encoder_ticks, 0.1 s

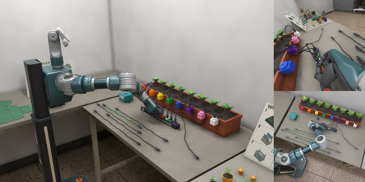R joints 98 46 -125 98 -132 93 22, 599 -356 64, 71 -30 -63, -49 -86 -15, 3, tips 20 34 106, 18 58 108, 7 46 63, -10 43 56, -22 42 50. Torso joints 626. Base. Camera -434 -1627 836, 51 78 -35, 83 -56 -4
3166,2572,625,3164,542,3109,2298,3,20,34,106,18,58,108,7,46,63,-10,43,56,-22,42,50,626,0,0,2048

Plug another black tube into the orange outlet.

3156,2539,605,3140,533,3147,2285,0,20,48,99,20,46,101,7,45,63,-10,43,56,-21,42,51,626,0,0,2048
